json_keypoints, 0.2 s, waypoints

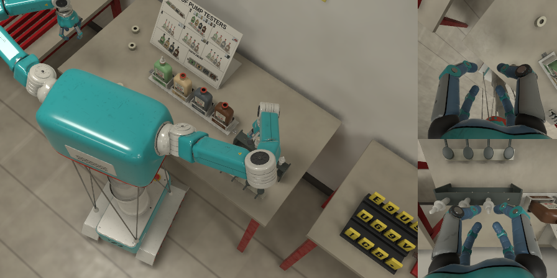R 261 -514 200, 0 -1 -100, 86 50 0, 33, tips 0 -24 123, 24 0 123, 0 23 123, -24 0 123. L 350 362 279, -1 1 -100, 97 -24 -1, 50, tips 0 31 123, 32 0 123, 0 -32 123, -31 0 123. Base. Camera -539 -561 1796, 40 13 -91, 39 -92 4
{"right": {"points": [261.1, -513.4, 319.8, 238.4, -527.5, 199.8, 284.3, -500.7, 199.7], "thumb": [0.0, -23.5, 123.4], "index": [23.8, 0.0, 123.4], "middle": [0.0, 23.0, 122.7], "ring": [-24.2, 0.0, 122.9]}, "left": {"points": [350.7, 361.3, 399.2, 383.3, 353.9, 278.8, 315.8, 370.6, 279.6], "thumb": [0.0, 31.2, 123.0], "index": [31.5, 0.0, 123.1], "middle": [0.0, -31.7, 122.9], "ring": [-31.3, 0.0, 122.9]}, "base": [0.0, 0.0, 0.000]}

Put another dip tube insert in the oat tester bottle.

{"right": {"points": [261.4, -513.3, 316.7, 239.4, -526.7, 196.6, 285.0, -500.1, 196.8], "index": [24.4, 0.0, 123.1], "middle": [0.0, 23.7, 122.6], "ring": [-24.3, 0.0, 123.0]}, "left": {"points": [351.0, 361.3, 399.2, 383.4, 354.0, 278.7, 315.8, 370.7, 279.7], "thumb": [0.0, 31.1, 122.9], "index": [31.2, 0.0, 123.0], "middle": [0.0, -32.2, 122.9], "ring": [-32.0, 0.0, 122.9]}}
